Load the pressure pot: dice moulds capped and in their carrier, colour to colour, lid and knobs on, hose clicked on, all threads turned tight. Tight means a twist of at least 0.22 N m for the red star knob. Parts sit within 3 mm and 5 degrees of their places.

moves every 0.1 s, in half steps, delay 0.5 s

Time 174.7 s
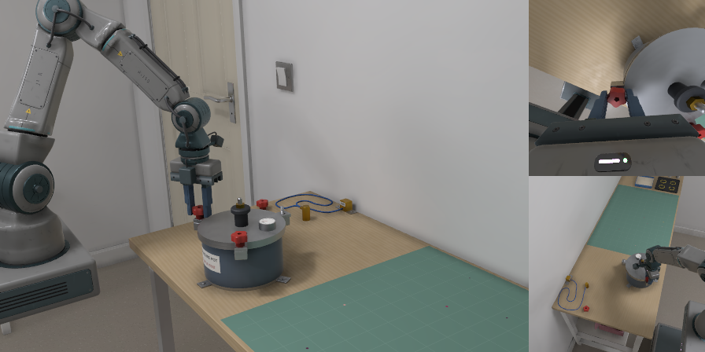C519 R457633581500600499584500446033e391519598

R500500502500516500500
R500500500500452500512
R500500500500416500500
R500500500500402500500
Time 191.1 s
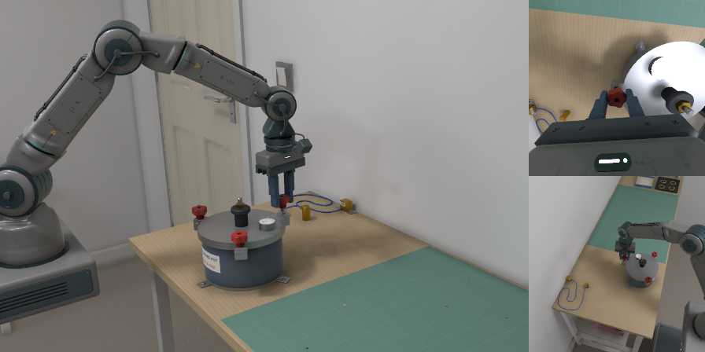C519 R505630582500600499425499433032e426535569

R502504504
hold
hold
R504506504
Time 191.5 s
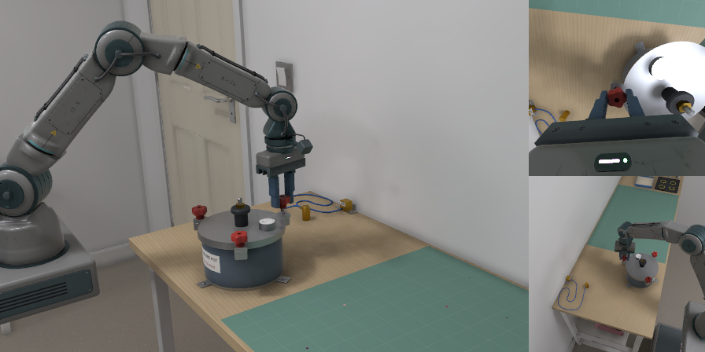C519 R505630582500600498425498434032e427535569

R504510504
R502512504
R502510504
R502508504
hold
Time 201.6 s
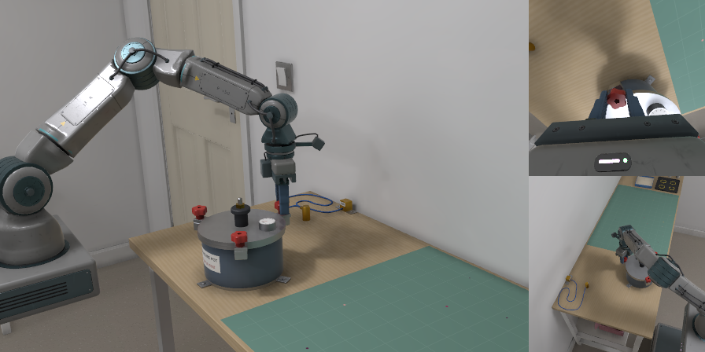C519 R505633582500600499521499402032e426549612

R500500500500380500500
R500500500500380500500
R500500500500380500500e500486470
R500500500500380500500
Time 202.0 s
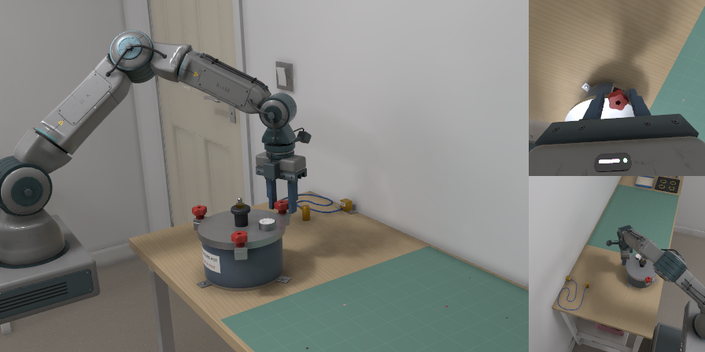C519 R505633583501600499586499448045e425544606

R498500500500380500500
R500498500500380500500
R500500500500380500500
R500500500500380498500
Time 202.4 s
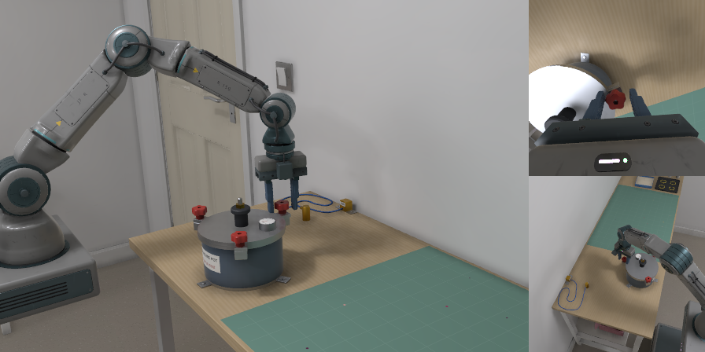C519 R505633583501600499594500534045e425540598

R498500498500380498500
R500498498500380500500
R500500500500380500500
R500500500500380500500
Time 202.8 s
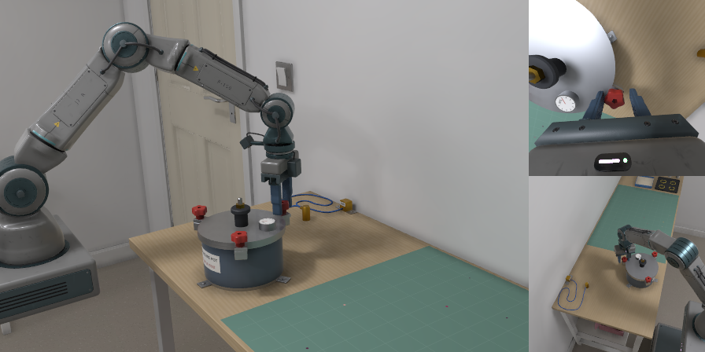C519 R505633583501600499533501594045e425538591

R500500500498380500500
R500500500498380500500
R500500500500380500500
R500500498500382500500e504500474
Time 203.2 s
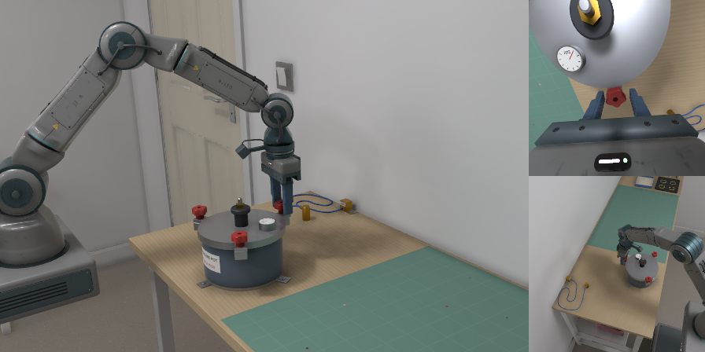C519 R505633583501600499448501585045e426536583

R500500500500382498500
R500500502500380498500
R500500500500382500500
R500500498500396500500
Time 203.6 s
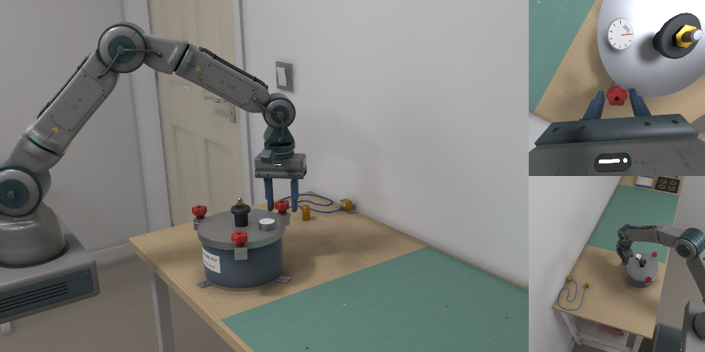C519 R505633583501600499401501513045e427536576

R502500500500416500500
R500500500500450500500
hold
hold
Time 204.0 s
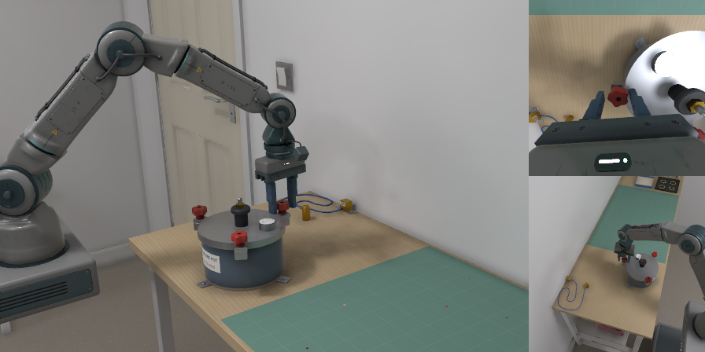C519 R505633583501600499427500432045e427536570

hold
R500500500500534500483
R500500500500570500500
R500498502500596500500
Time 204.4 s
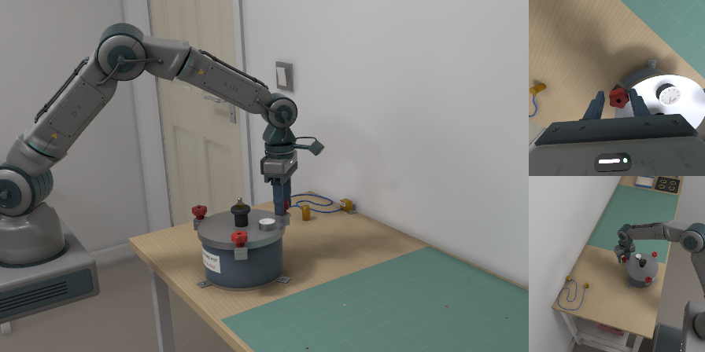C519 R505634583500600499470499405045e428537565

R502498506502610500500
R502498506502616500500
R502498506500618500493
R502498506500620500504
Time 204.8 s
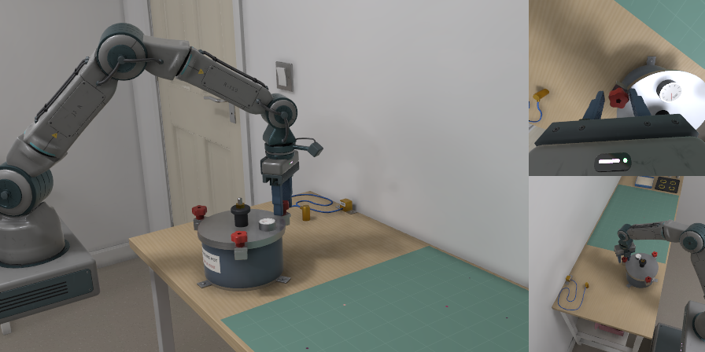C519 R505634582500600499454499411034e428537565

R502498506500620500500
R502498506500618500500
R502498506500618500500
R502498506502618500500
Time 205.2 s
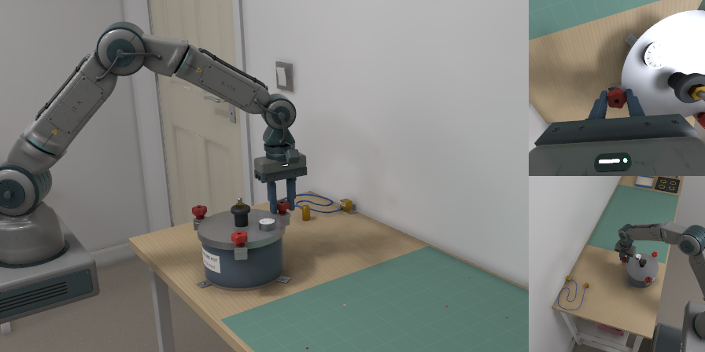C519 R505634582500600500404500471033e427536571

R502498506502620500500e495506540
R502498506502620500500
R501498508502618500500
R501498508502618500500
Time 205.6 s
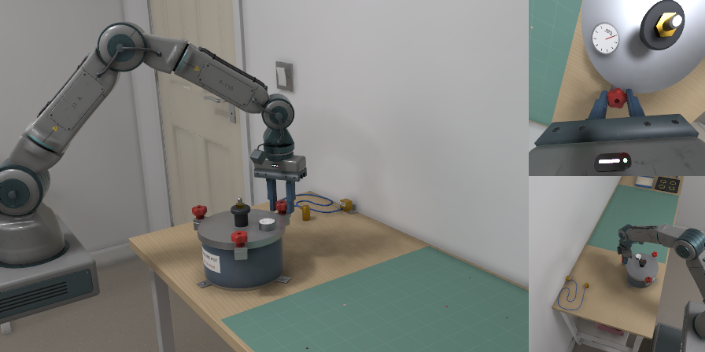C519 R505634582501600499416501555032e426535578

R501498508502618500500
R504498506502620500500
R504498506502620500500
R504498506502618500500
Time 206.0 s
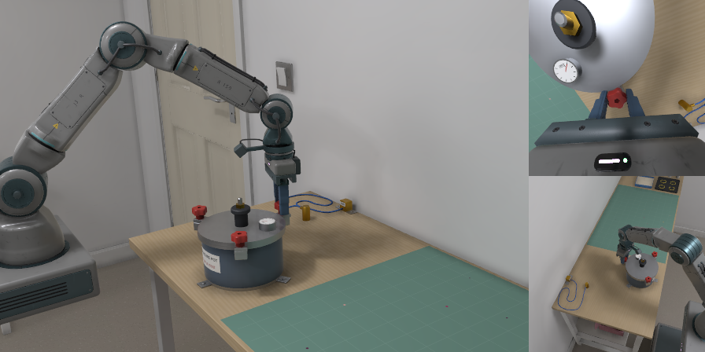C519 R505634582501600499488501599032e425536585

R504498506502618500500
R504498506502618500500
R504498506500620500500
R502498506500620500500e501522542
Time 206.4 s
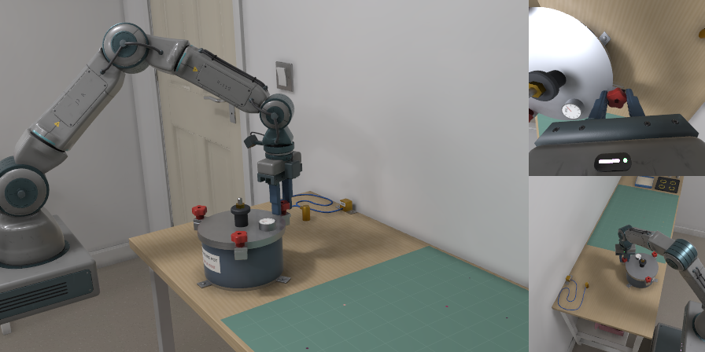C519 R505634582501600499569501573032e425538592

R502498506502618500500
R502498506502618500500
R502498506502616500500
R502498506502604500500
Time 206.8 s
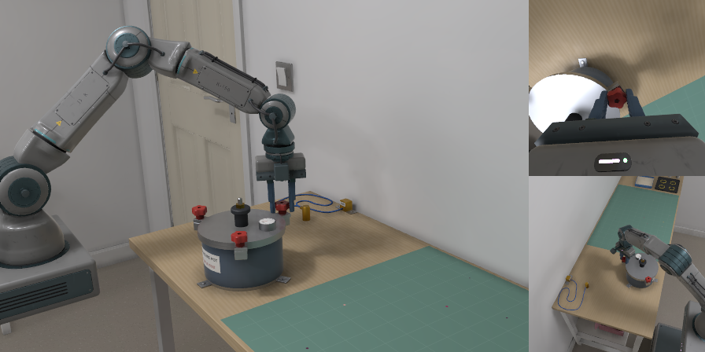C519 R505634582500600499600500495032e425541599

R502498506502580500500
R502498506502516500500
R502498506502452500512
R502498506500410500500e499486482
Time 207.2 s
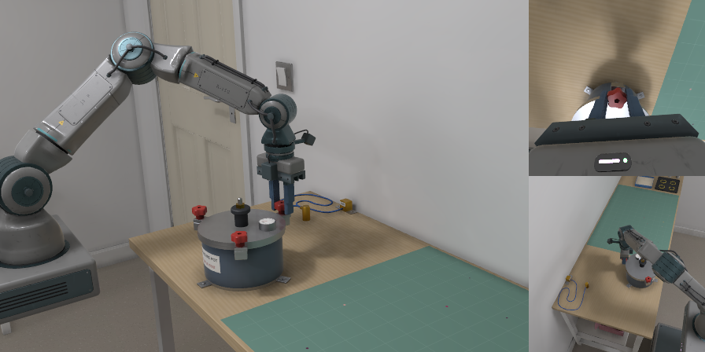C519 R505634582500600499560499420032e425545607

R500500502500390500500
R500500500500384500500
R500500498500384500500
R500498500500384500500
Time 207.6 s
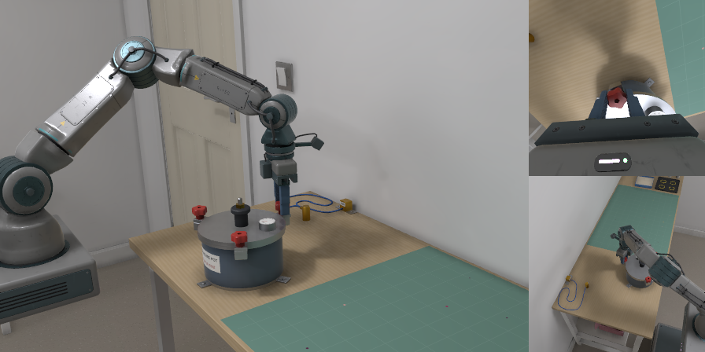C519 R505634582500600499530499405035e426548611

R500498500502384500500
R498500498500382500500
R500500500500382498500
R498500502500384500500
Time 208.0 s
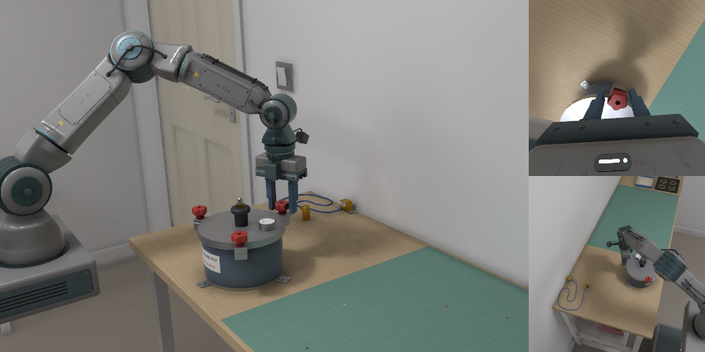C519 R505634583500600499589499455044e425545606

R500498500500384500500
R500500500500384500500
R500500500500386500500
R500500500500398500500
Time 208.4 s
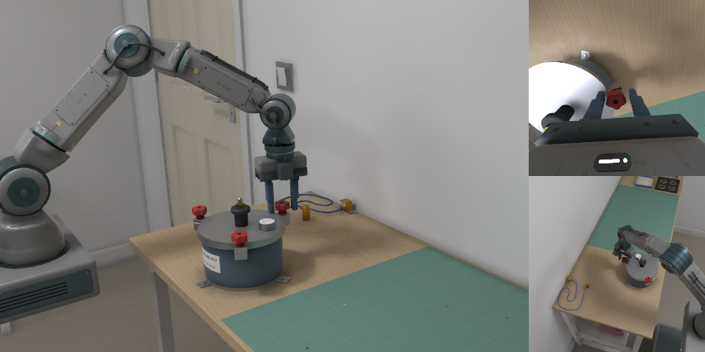C519 R505634583501600499592500539044e425540598

R500500498500416500500
R500500500500450500500
hold
hold
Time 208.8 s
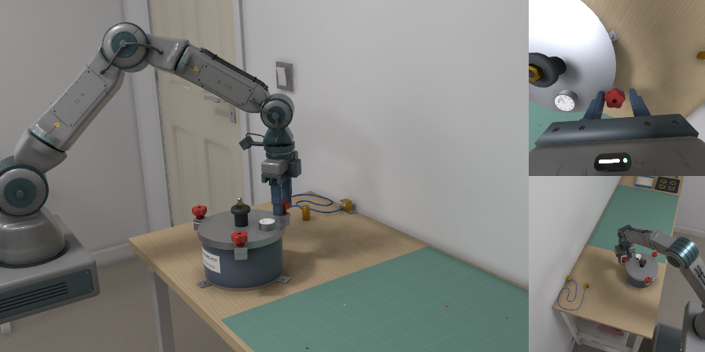C519 R505634583501600499531500595044e425538590

hold
R500500500500534500477e497502518
R500500500500568500500
R498500506500590500500
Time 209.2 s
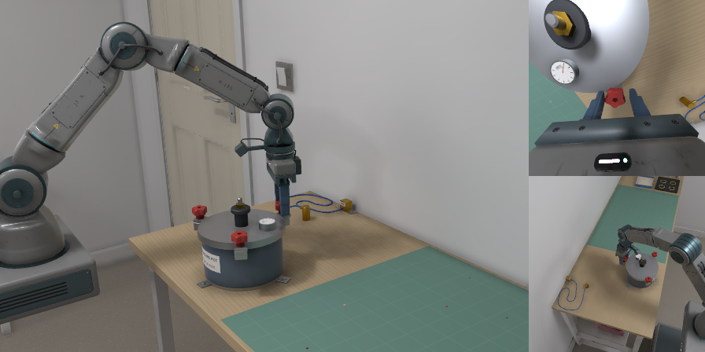C519 R505634583501600499481501598044e426537585

R498500506500600500500
R500500506502604500500
R499500508502604500500
R499500508502604500500
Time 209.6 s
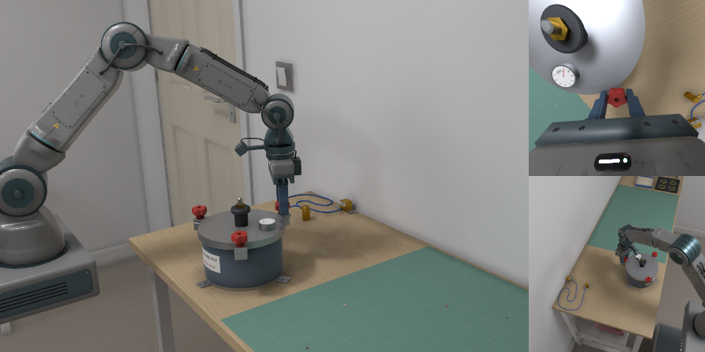C519 R505634582501600499498501600033e426537586

R499500510502604500500
R499500510502606500500
R501500510502606500500
R501500510502604500500
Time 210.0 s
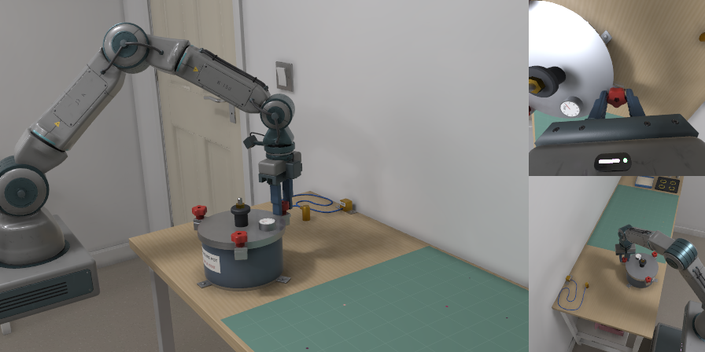C519 R505634582501600499564501576033e426538592

R501500510502604500500e500520538
R503500510502606500500
R503500508502604500500
R503500508502596500500
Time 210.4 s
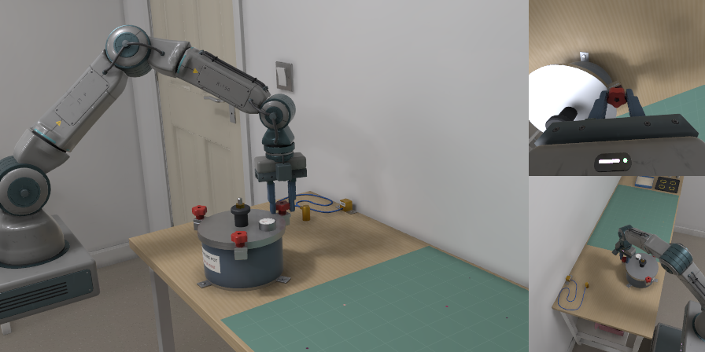C519 R505634582500600499599500510033e425540598

R503500508502584500500
R505500508502566500500
R505500508502550500500
R503500508500530498500
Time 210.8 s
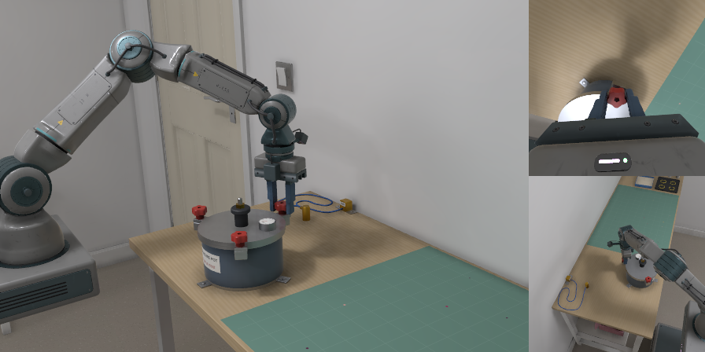C519 R504634582500600499579499438033e425544606

hold
R500500506
hold
R500500500500500500500
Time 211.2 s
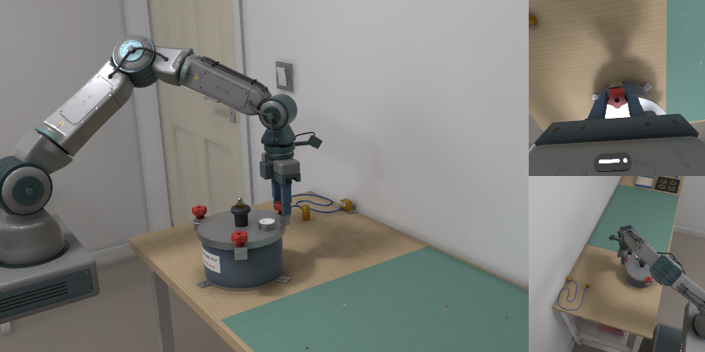C519 R505634582500600499537499407034e426548610

hold
hold
R500500502
R500500502500500500513
hold
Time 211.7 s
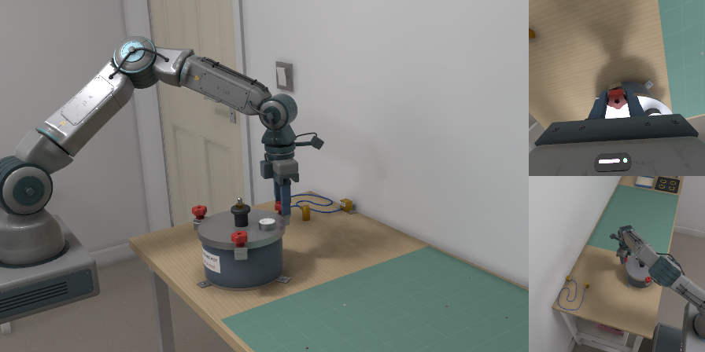C519 R505634582500600499529499404033e426548611

R500498500
R500486502
R500470504502500500500
R499466510504496500500
R503472514508490501500
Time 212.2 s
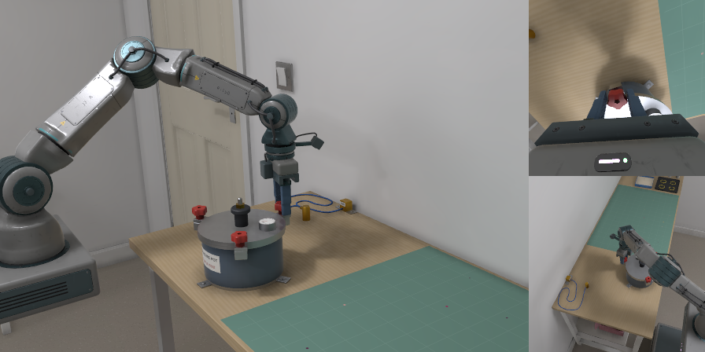C519 R505634583500600499529499404046e426548611

R508480531514478499500
R511486547520468499504
R514492557524460496500
R518496565526456494500
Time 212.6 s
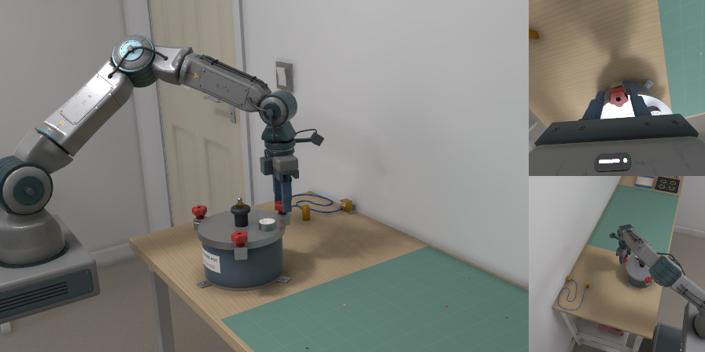C519 R505631583500600499529499404046e425547611

R521496578531450490500
R524498592535446486500
R526504598535444480500
R526512600536446476500
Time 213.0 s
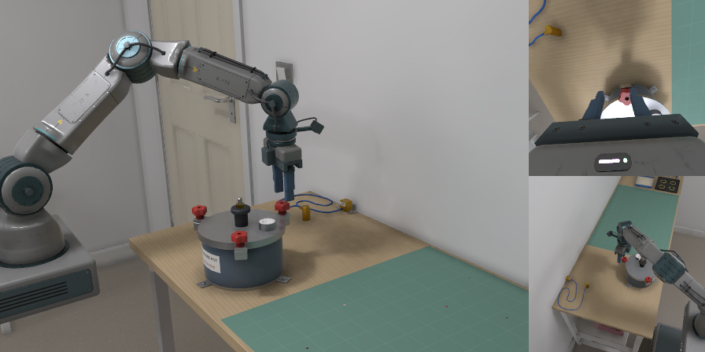C519 R506626589500600509543508410049e425545607

R528524600538448474500
R528538596536450472500
R524556588534456472500
R521568580530462472500e540560499
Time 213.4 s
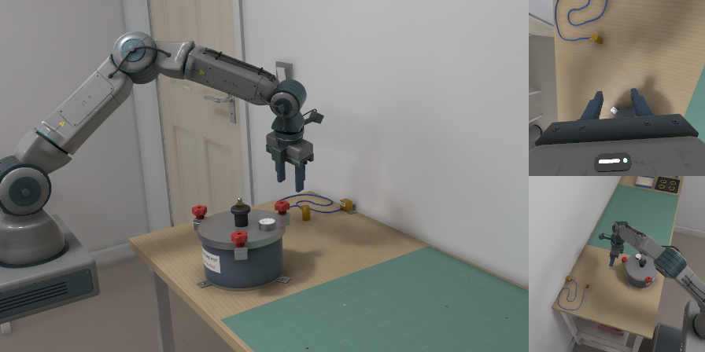C519 R511625606500595530573521435050e428545602

R518574563526470476500e538562500
R513572549519478479500
R508556529513488487500
R503540512506494494500
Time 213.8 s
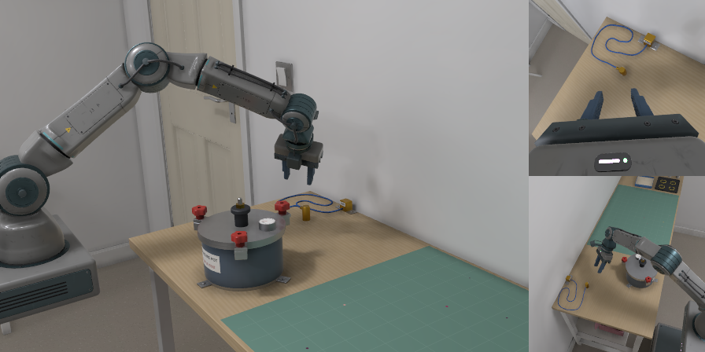C519 R517630627499584554595517474050e435551598

R502522504
hold
hold
hold
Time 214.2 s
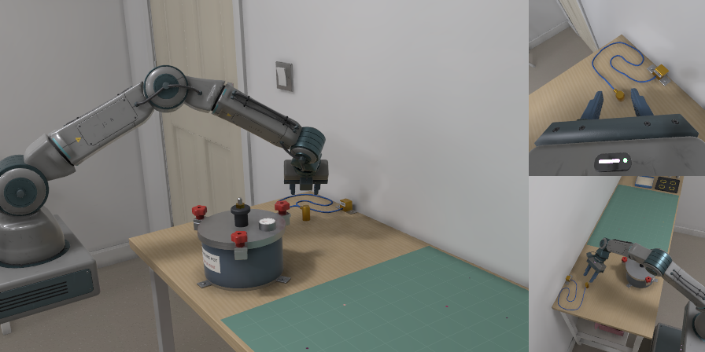C519 R521645641499573568600502500050e443564598

R500516504
R497532508
R497542508
R498542504
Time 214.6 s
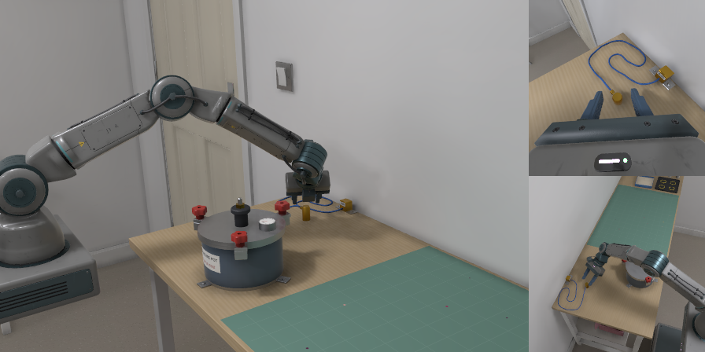C519 R522651643498571570600499503050e445568598

R500532500
R500522500
hold
hold
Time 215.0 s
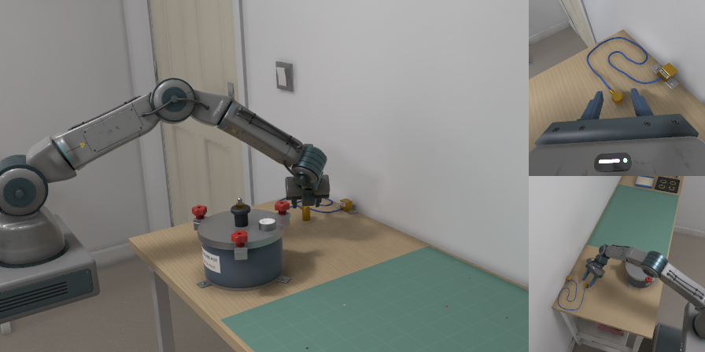C519 R521655644498572570600500503050e446570598

R500500498500500500460
R500500498500500500460
R500500500500500500460
R500500500498500500488
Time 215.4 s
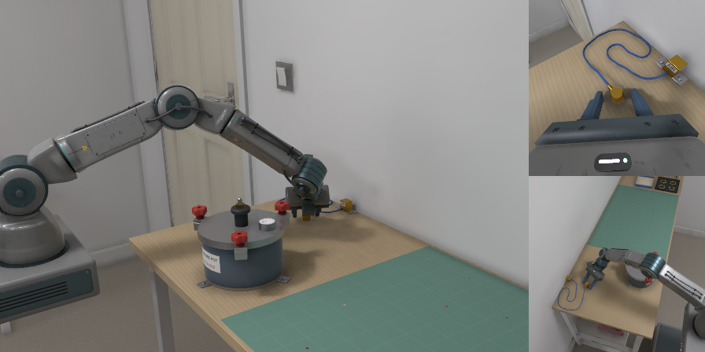C519 R521661644498571570600500503050e447574598

R500498500
R500488500
R500474500
R496458494
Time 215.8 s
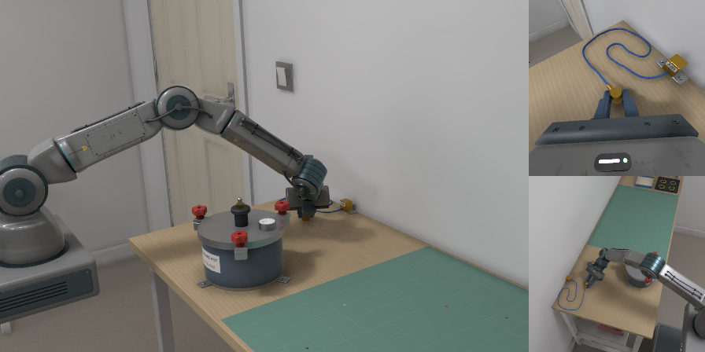C519 R521661644498571570600500503021e447574598

R493446486
R482436463
R472432440500502500500e469430480
R465434426e466426474
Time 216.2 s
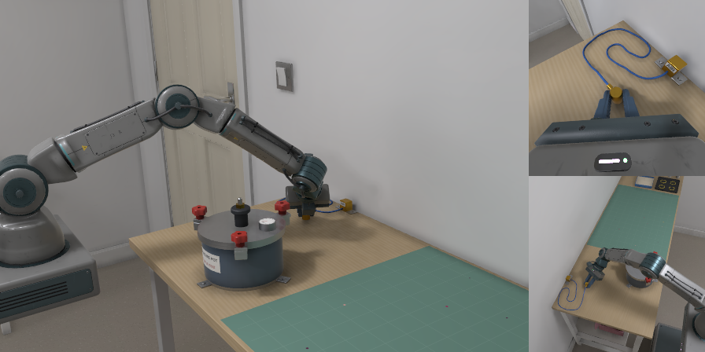C519 R521660644499572569600500503021e447573598

R461442421502502500500e466432470
R461446417500502500500
R459448415500502502500
R459450415500502502500
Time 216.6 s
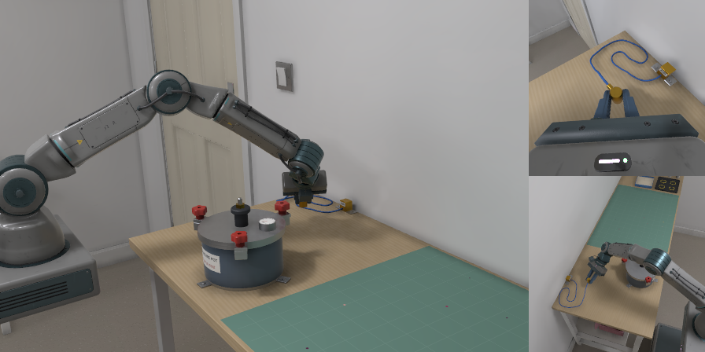C519 R519648639499572569600499502021e444565597

R459454413500502500500
R460454411500502500500
R459454413500502500500
R459456413500504502500
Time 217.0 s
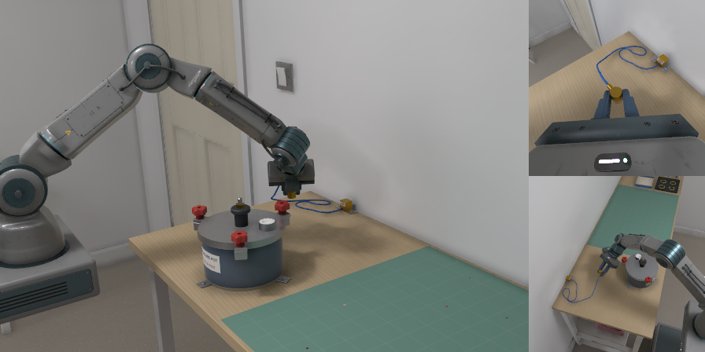C519 R510636622501572570600499500021e436549590

R458458411
R458460411500502500500
R458462411500502500500
R458464411
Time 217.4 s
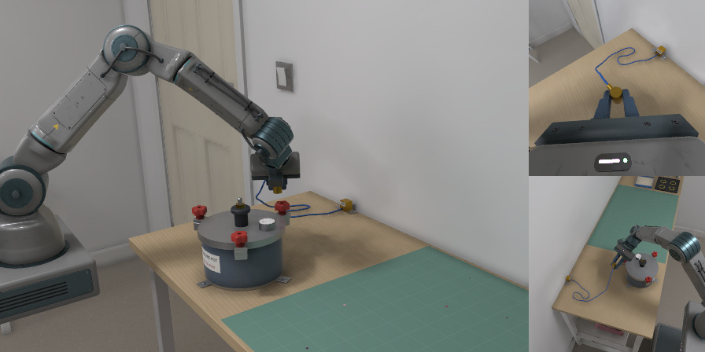C519 R501626603502571570600499497021e429538582

R458466411500502500500
R461476417
R465486428500502500500
R477502450
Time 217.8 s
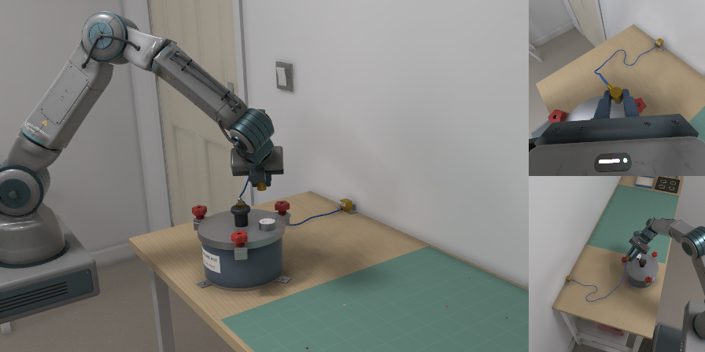C519 R492617584504571570600499495021e421531574

R488512471e508504497
R495510488
R498504498
hold
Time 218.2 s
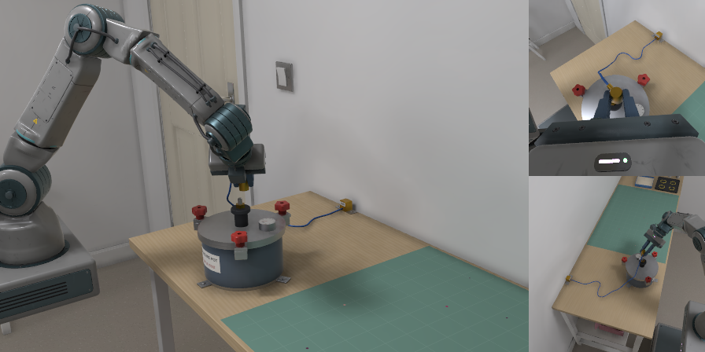C519 R483611566505571570600499493021e416526567

hold
hold
hold
R501502516
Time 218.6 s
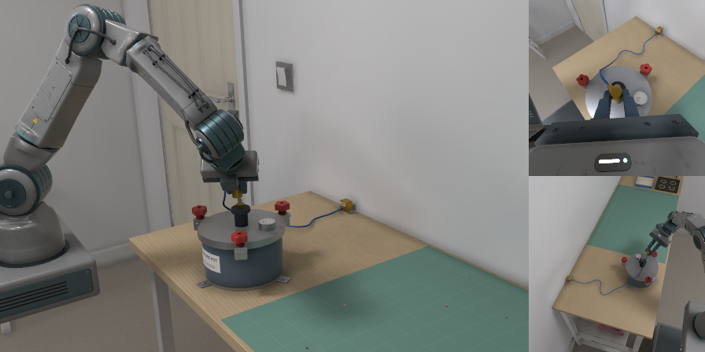C519 R480612561505571570600500493021e416527565

R504504534
R503508542500502502500
R502512536
R501516522500500500500
R501518508
